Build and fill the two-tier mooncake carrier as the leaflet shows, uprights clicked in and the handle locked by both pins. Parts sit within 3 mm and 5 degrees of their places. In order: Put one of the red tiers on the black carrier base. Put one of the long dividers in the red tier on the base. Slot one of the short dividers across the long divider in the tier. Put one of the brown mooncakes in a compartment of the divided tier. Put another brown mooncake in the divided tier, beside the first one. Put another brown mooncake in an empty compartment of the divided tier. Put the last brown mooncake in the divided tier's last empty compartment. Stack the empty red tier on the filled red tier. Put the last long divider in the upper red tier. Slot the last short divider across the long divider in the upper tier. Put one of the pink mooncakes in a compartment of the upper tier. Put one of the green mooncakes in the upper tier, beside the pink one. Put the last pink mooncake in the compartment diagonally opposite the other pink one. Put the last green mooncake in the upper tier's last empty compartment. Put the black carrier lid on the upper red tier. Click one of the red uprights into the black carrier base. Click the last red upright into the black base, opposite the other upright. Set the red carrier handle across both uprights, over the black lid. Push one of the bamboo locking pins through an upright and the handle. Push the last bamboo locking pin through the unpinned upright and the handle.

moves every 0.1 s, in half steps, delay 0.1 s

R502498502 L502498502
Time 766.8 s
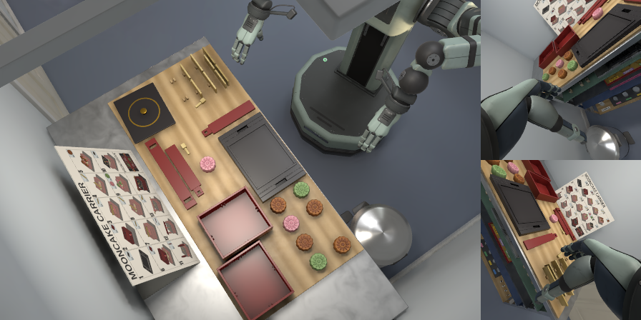C571 R506795441500600500438500421080t513490603i518589604m503590605r489590602e516733526 L591800375500600500561500579081t513510603i518411604m503411605r489410602e670739405

R502496502 L502496502
R502486502e498488498 L502486502e498488500
R502474502e498476498 L502474502e496474499
R502464502e498464498 L502464502e497464497
R502456502e501458496 L502456502e496458499
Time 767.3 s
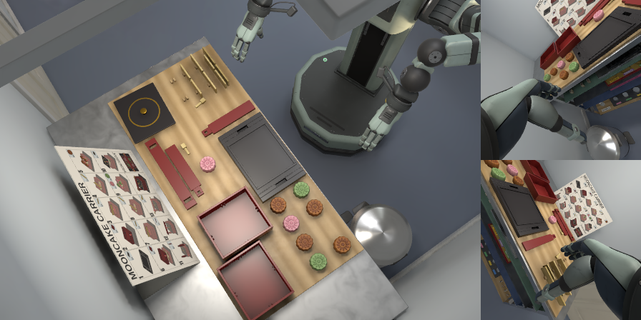C571 R506790441500600500438500422080t513490603i518589604m503590605r489590602e516728527 L591795375500600500561500579081t513510603i518411604m503411605r489410602e670734406

R500446500e502454498 L500446502e498454502
R500446502e502456498 L500446502e498454502
R502454502e500458498 L502454502e498458500
R502460502e498460498 L502458502e498460500
R502458500e501460496 L502458500e498460500
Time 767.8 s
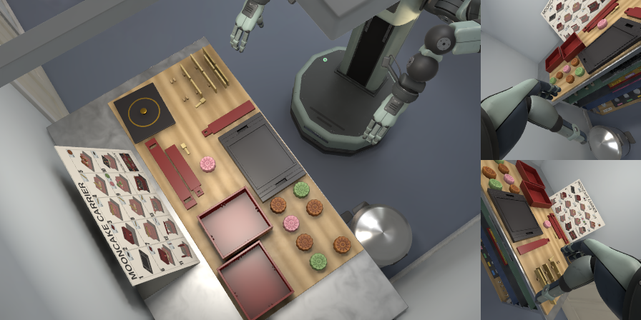C571 R506776441500600500438500422080t513490603i518589604m503590605r489590602e517716527 L591780375500600500561500579081t513510603i518411604m503411605r489410602e670722406

R502460502e499462496 L502460500e496462499
R502462502e498462498 L502462502e497462497
R502462502e498462498 L502462502e497462497
R502460502e498460498 L500460502e496460499
R502460502e498460498 L500458502e496460499
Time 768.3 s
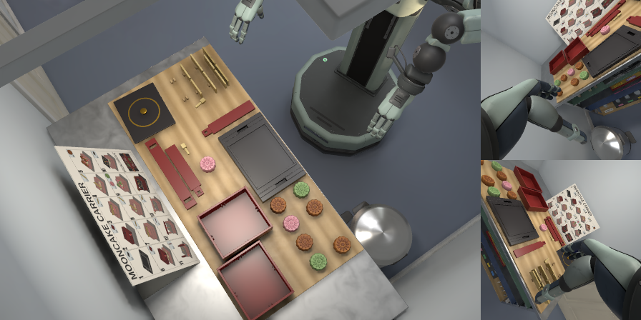C571 R506766441500600500438500421080t513490603i518589604m503590605r489590602e517705527 L591771375500600500561500579081t513510603i518411604m503411605r489410602e670711406

R502460502e498460498 L502458502e497460497
R502458502e498458498 L502458502e498460498
R502456502e501458496 L502458502e498458500
R502458502e501460496 L502458502e498458500
R502462502e499462496 L502462502e497462497
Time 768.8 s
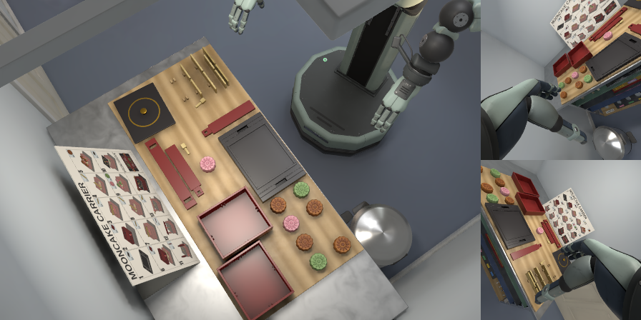C571 R506755441500600501438500422080t513490603i518589604m503590605r489590602e517694527 L591760375500600500561500579081t513510603i518411604m503411605r489410602e671700406

R502470502e495464495 L502468502e497464495
R502482502e495476495 L502480502e497474495
R500492502
hold
hold
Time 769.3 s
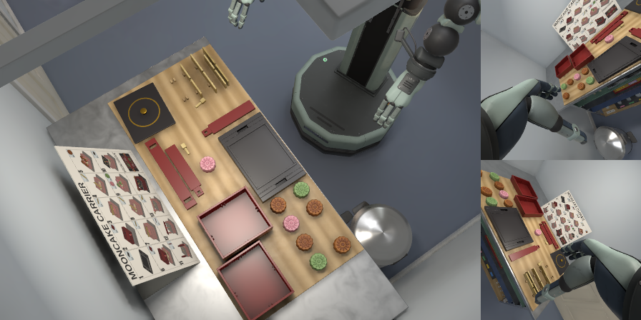C571 R506751441500600501438500421080t513490603i518589604m503590605r489590602e516689526 L591755375500600500561500579081t513510603i518411604m503411605r489410602e670694405

hold
hold
L502498502 B501501500
B507505499
B517512497
R501500494 B528519495
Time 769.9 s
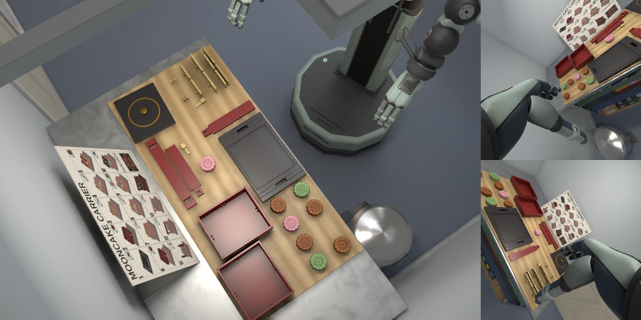C571 R506750439500600500438500422080t513490603i518589604m503590605r489590602e516689523 L590754373500600499562501579081t513510603i518411604m503411605r489410602e670694401

B537525494
B544530493
B548533493
B550534492
B549533492
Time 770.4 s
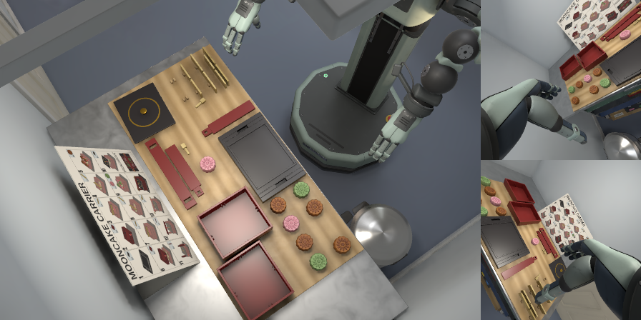C571 R502751414500600501436501423080t513490603i518589604m503590605r489590602e514689497 L585756346500600500563500577081t513510603i518411604m503411605r489410602e665694371

B546531492
B539527494
B532522495
B523516496
B513509498
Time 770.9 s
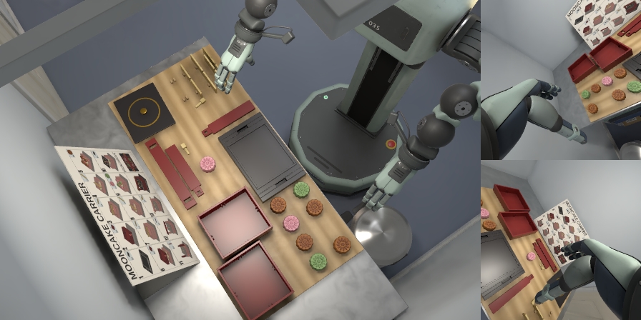C571 R498751390500600501434501425080t513490603i518589604m503590605r489590602e512689476 L579756320500600501565500576081t513510603i518411604m503411605r489410602e660694346

hold
hold
hold
hold
hold
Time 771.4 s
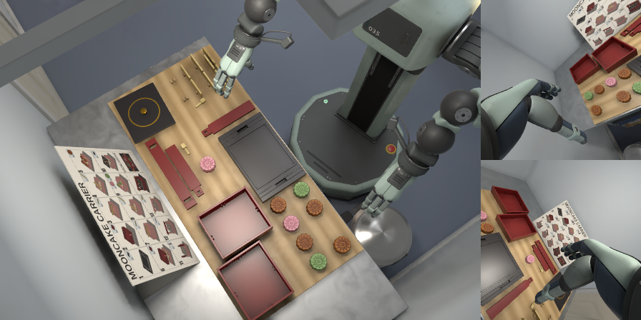C571 R498750390500600500434500425080t513490603i518589604m503590605r489590602e512689475 L579755320500600500566500575081t513510603i518411604m503411605r489410602e660694345

hold
hold
hold
hold
hold
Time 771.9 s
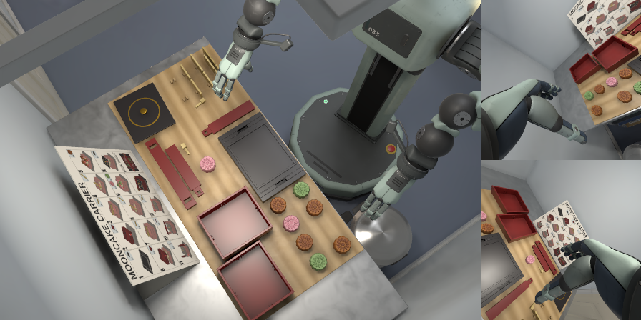C571 R498750389500600501434500425080t513490603i518589604m503590605r489590602e512689474 L578755319500600500566500576081t513510603i518411604m503411605r489410602e660694345

R494514509500492500500 L491510496498502502500t500497501i500503501m500503500r500503500
R488532516500484500500 L478524487497504505500t500494501i500506501m500507500r500507500
R480548524500476500500 L466536480494506507500t500491501i500509501m500509500r500509500
R475556531500470500500 L456546476492508508500t500490500i500510500m500510500r500510500
R475562537500466500500 L448556474491510512500t500489500i500510500m500511500r500511500
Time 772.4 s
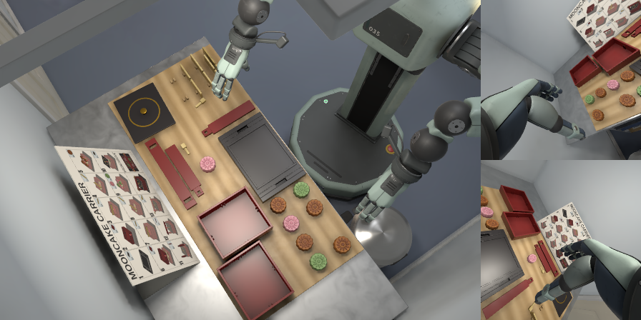C571 R495758393500600501445500417080t513490603i518589604m503590605r489590602e506697482 L573761315496600497568505573071t513503605i518419606m503418605r490418602e655698341

R475564537500464500500 L443560471491512514500t500489500i500510500m500511500r500511500
R478564534500464500500 L443562469491512514500t500489500i500510500m500511500r500511500
R476564534498466500500 L444564467489512514500t500489500i500511500m500511500r500511500
R476564534498466500500 L444564467489512514500t500489500i500511500m500511500r500511500
R476564534500464500500 L444564467489512514500t500496500i500503500m500501500r500505500
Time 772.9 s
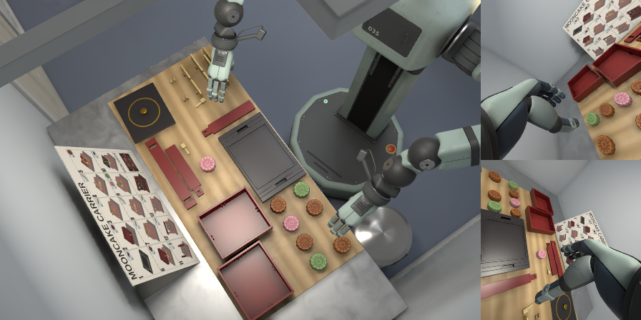C571 R488776402501600500475500403080t513490603i518589604m503590605r489590602e500713494 L556778306484598489575519564038t513486605i518436606m503436605r490436602e645709334

R478564534500464502500 L444564467491512514500t501480495i500511497m500506498r500504500e458562476
R478562532500466502500 L446566467491512514500t500500499i500503500m500503500e453566479
R482556527500470500500 L446566467489514514500t500501500e450566485
R487546522500476500500 L446566467489514514500t501491498i500506499m500503500e445570490
R493524513500486502500 L446566467491512514500t500502501i500499500m500501500e442576495
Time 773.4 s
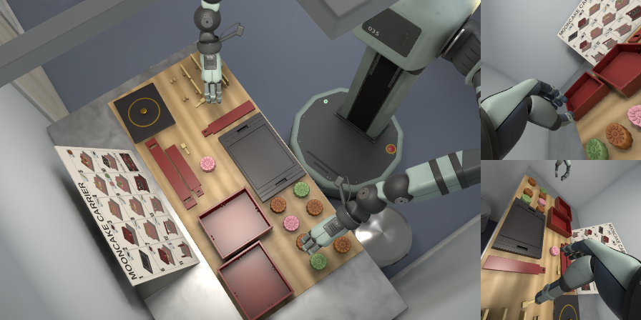C571 R481793410501600500506500400080t513490603i518589604m503590605r489590602e498722497 L540796296471594483578534552024t513478604i518443605m504442605r490441602e632726329

R499506506 L445566469491512514500e440584501
L447564470489512514500t499507502
L451562471491512514500m500499500
L462552479493510511500
L474540486494506509500
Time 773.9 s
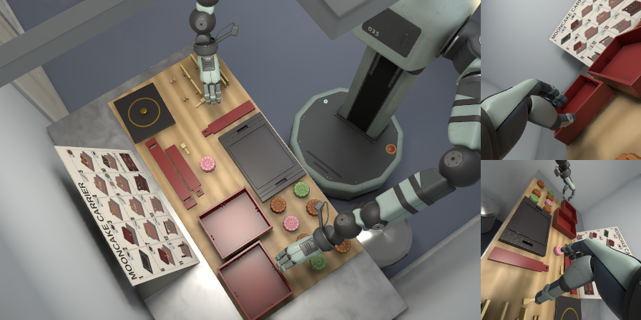C571 R480795411500600500510500400080t513490603i518589604m503590605r489590602e498723498 L524814287458588479579547540025t513480605i518442605m504442605r490441602e618748332

L487520493
hold
hold
hold
hold
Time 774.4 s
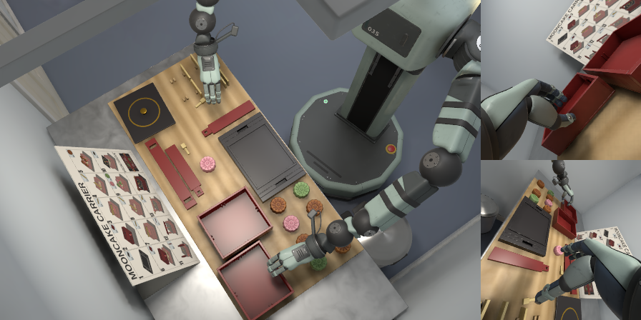C571 R481795411500600500510500400080t513490603i518589604m503590605r489590602e498723498 L521818286455586478578550537025t513480605i518442605m504442605r490441602e615753334

L502498500500502500500
R504498499
R506496499
hold
hold
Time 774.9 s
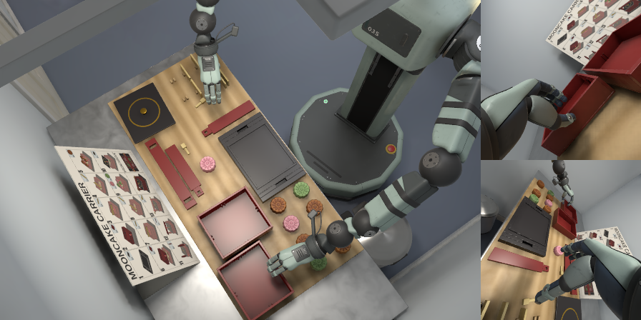C571 R481794411500600500510500400080t513490603i518589604m503590605r489590602e498722497 L521818286455587479579550536025t513480605i518442605m504442605r490441602e615753334

hold
L503496497
L502494492498500498500
L501506496
L502516500
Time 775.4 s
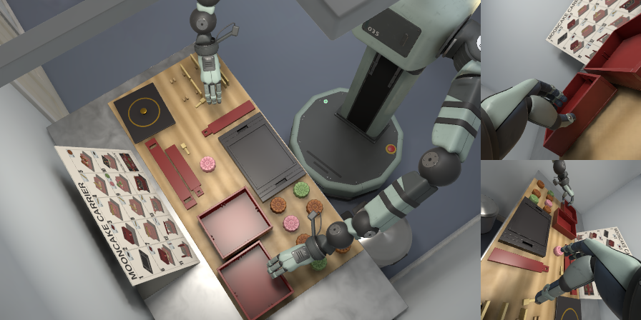C571 R481794411500600500510500400080t513490603i518589604m503590605r489590602e498722497 L521818285456587478579550536025t513480605i518442605m504442605r490441602e614753334

L504524501
L503522503
L503520503
L504514501
hold
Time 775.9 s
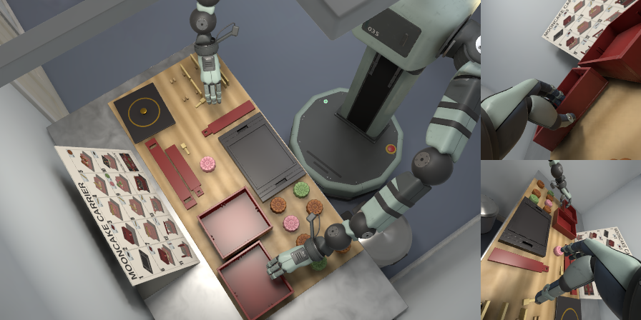C571 R481794411500600500510500400080t513490603i518589604m503590605r489590602e498722497 L521824284456587478579549536025t513480605i518442605m504442605r490441602e612759336

hold
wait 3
L506496501
hold
hold
hold
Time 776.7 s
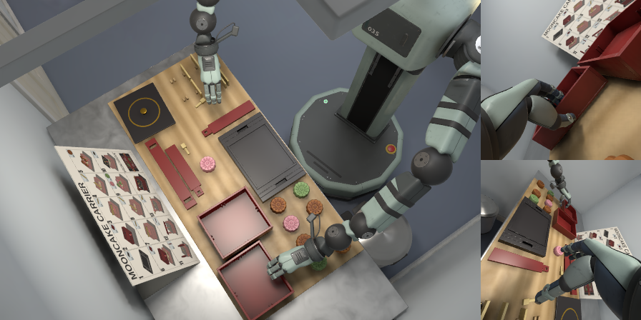C571 R481794411500600500510500400080t513490603i518589604m503590605r489590602e498722497 L521824285456587478579550536025t513480605i518442605m504442605r490441602e612759336

L503498503t500491500i501504500m500505501r499504501
Lt501487499i501509498m500509497
Lt502486498i500509497m500509496r499504501
Lt502486497i499509497m500509496r500505500
Lt502484495i499509497m500508496r501506500
Lt502482493i499509496m500508495r501506499
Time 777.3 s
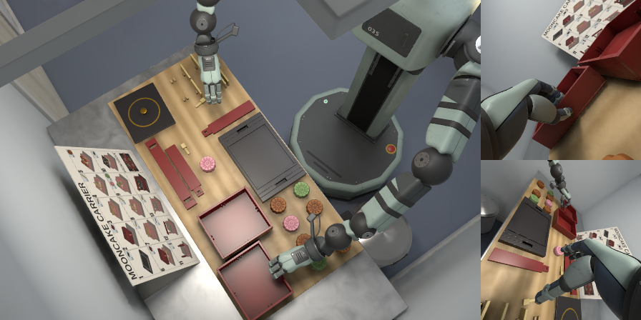C571 R481794411500600500510500400080t513490603i518589604m503590605r489590602e498722497 L521824285456587478579549536004t514468604i518450604m503451602r489448603e612759336

Lt502481493r501505499
Lt501481493
Lm501508496
Lt501483493r500502499
hold
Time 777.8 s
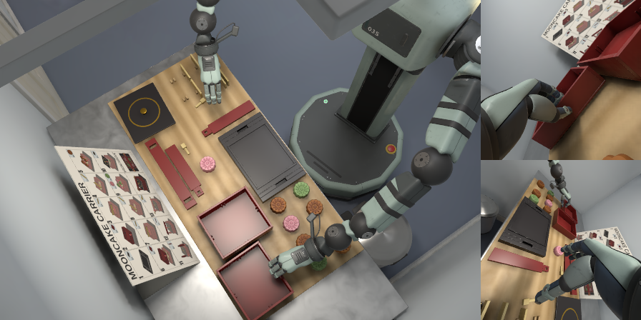C571 R481794411500600500510500400080t513490603i518589604m503590605r489590602e498722497 L521824285456587478579549536003t514466604i518449603m502451602r490453603e612759336

hold
L504486501
L504474501500500502500
L507452504
L512432509
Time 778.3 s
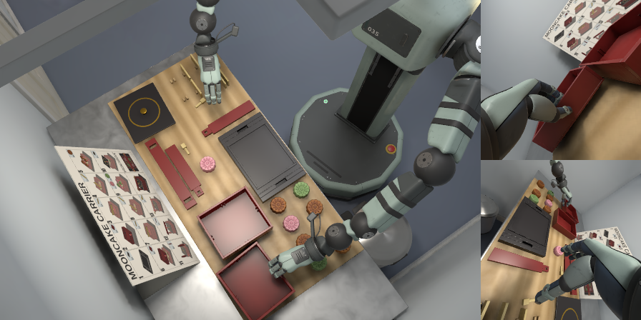C571 R481795410500600500510500400080t513490603i518589604m503590605r489590602e498722497 L521819285456587478579549536003t514466604i517449604m503451602r490454602e614753334

L507412522
Re498498491 L500406539e526426485
L488410555e522430495
L483418566e506436501
L480426573e501444506
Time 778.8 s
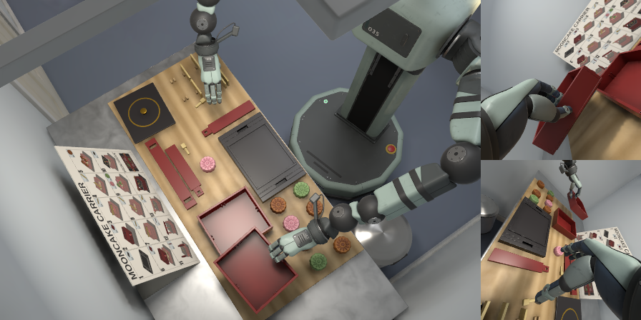C571 R481794411500600500510500400080t513490603i518589604m503590605r489590602e498722497 L520796296455587478579550536003t515466604i517448604m503452602r490454602e621733331

L478434581r500500501e494454509
L478444587i500508497
L479454594
L484466599498500502500
L488474602495498505500
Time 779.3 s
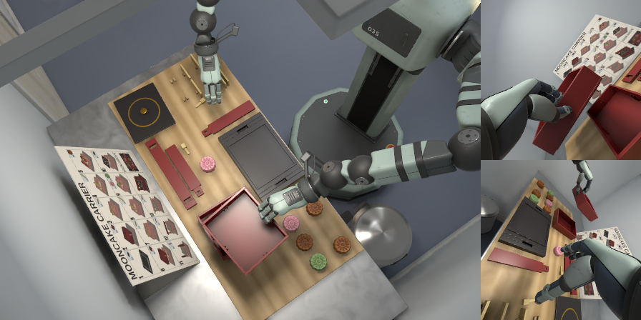C571 R481794411500600500510500400080t513490603i518589604m503590605r489590602e498722497 L514783321455587477579550536003t515466604i518448604m503451602r490454603e618721334

L494488599485494511500
L501498595476490515500
R504498501 L508510594473486519500
L511516590471486518500
L517526590471486518500
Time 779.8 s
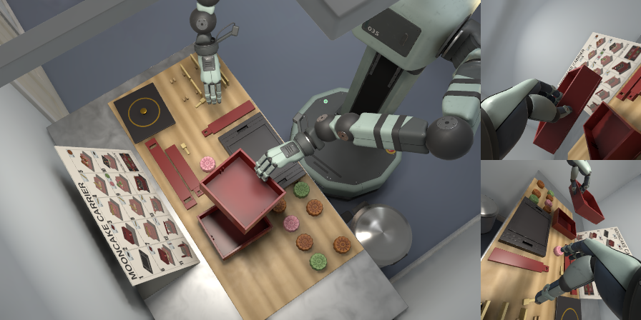C571 R481794411500600500510500400080t513490603i518589604m503590605r489590602e498722497 L513784346448574457568566531003t515466604i518448604m503451602r490454603e605724340

L522530585473486519500
L527538582488494508500
L530542576505502495500
L534546567518508485500
L538550560523512481500
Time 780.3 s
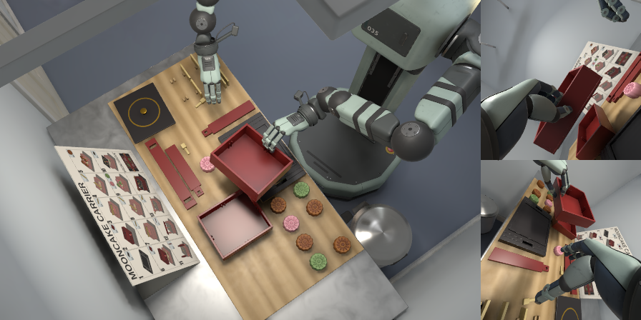C571 R481794411500600500510500400080t513490603i518589604m503590605r489590602e498722497 L519795367448571452567568529003t515466604i518448604m503451602r490454603e597742343

L539554554525514479500
L536558549525512481500
L529554535520510484500
L520546521515508489500
L512526511
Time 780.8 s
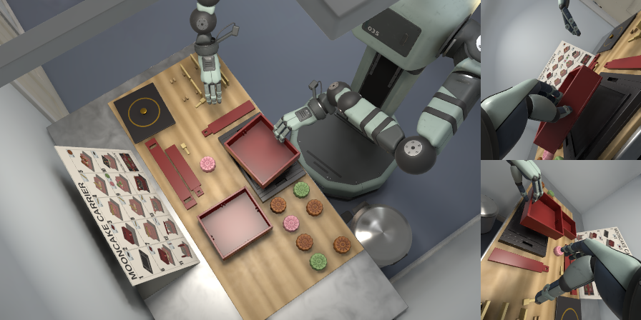C571 R481794411500600500510500400080t513490603i518589604m503590605r489590602e498722497 L528811379458587473580549534003t515466604i518448604m503451602r490454603e602753341

hold
hold
hold
hold
L504498499492514498500
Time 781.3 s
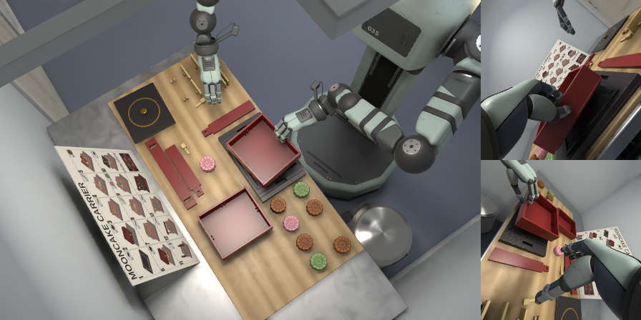C571 R481794411500600500510500400080t513490603i518589604m503590605r489590602e498722497 L528812379458587474581549533003t515466604i518448604m503451602r490454603e601753341

L507500497487524495500
L505498495491518496500
hold
L504498499
hold
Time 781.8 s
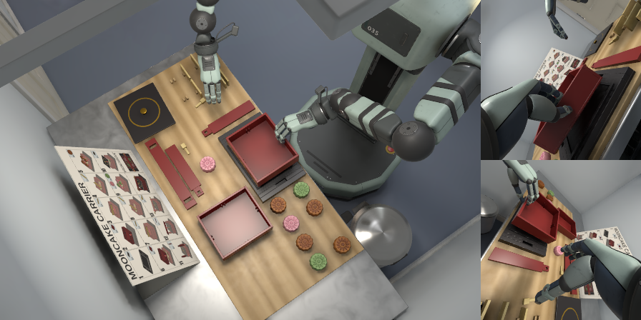C571 R481795411500600500509500400080t513490603i518589604m503590605r489590602e498722497 L528813378458587474585548521003t515466604i518448604m503451602r490454603e597739344

L504498501
L503506503
L503514503
L502514500
L502510498
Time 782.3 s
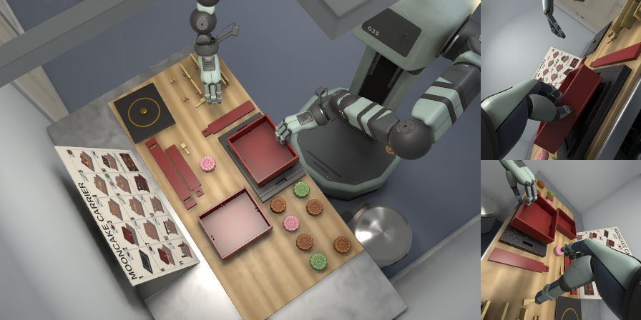C571 R481795411500600500510500400080t513490603i518589604m503590605r489590602e498722497 L529815378458587474585548521003t515466604i518448604m503451602r490454603e594738346

L502508500
L502504502
L497502503e500510500
L493502503499500504500e494508501
L498504502501500506500e486492515
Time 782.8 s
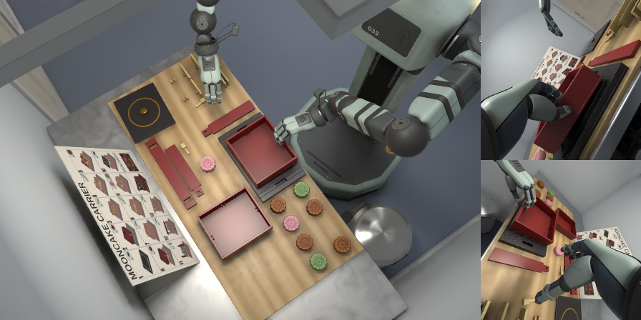C571 R481794411500600500510500400080t513490603i518589604m503590605r489590602e498722497 L527817379457587474585548522003t515466604i518448604m503451602r490454603e593740347

L504508501500500508500e470478532
L506512501500500508500e467476540
L506510499500500508500e469482538
L508506500501500506500e480490524
L508502500
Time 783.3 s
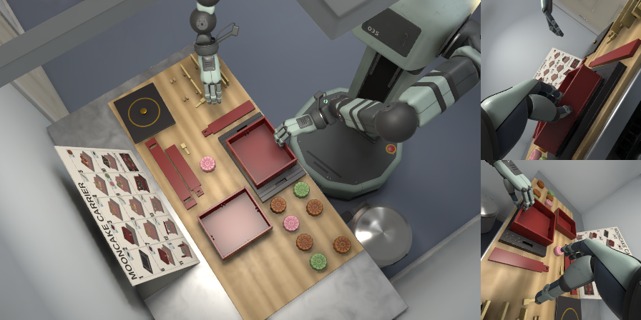C571 R481795411500600500509500400080t513490603i518589604m503590605r489590602e498722497 L528820378452584475582553522003t515466604i518448604m503451602r490454603e586735355

L506500499500500502500
hold
hold
hold
L504500501500500500500t500492497i500504499m501504498
Lt499500500i500501500m500501500
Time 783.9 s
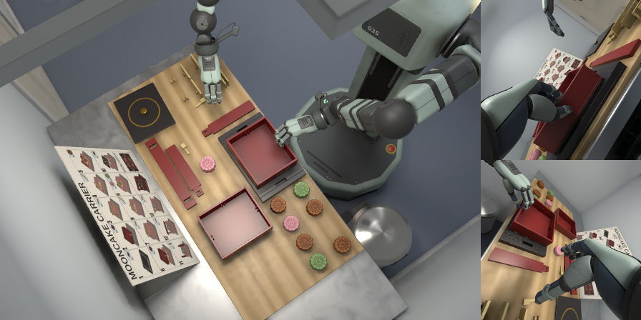C571 R481794411500600500510500400080t513490603i518589604m503590605r489590602e498722497 L528820378452584475582553522004t515466604i518447604m503451603r490454603e586734356

Lt500501500i500499500m500499500r500499500
Lt500501500
Lt500501500i500499500m500499500r500498500
Lt500501500r500498500
Lt500505500i500495500m500495500r500495500
Lt498512500i500492501m500493501r500492499
Lt498512500m500493502r500491499
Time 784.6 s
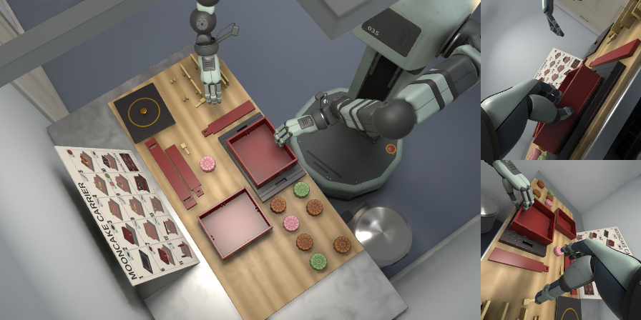C571 R481794411500600500510500400080t513490603i518589604m503590605r489590602e498722497 L528820378452584475582554522017t515472604i518441605m503445603r490448603e586735356

Lt498507500m501496502
Li500499500m501499501r500497500
Li500501500m501501500
Li500502500m500501500
Li500503500
Li500503500
Li500503500
L502500498
